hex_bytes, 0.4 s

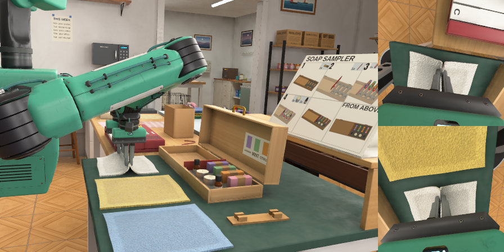R -197 339 1131, 0 100 1, -94 0 -35, 4. L -257 339 1288, 1 100 0, 94 0 35, 5. Base. Camera 379, 1 17 98, 100 -5 0

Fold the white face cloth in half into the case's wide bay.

80C7E860C800800800FAB7E881A609800800800F8E800800800
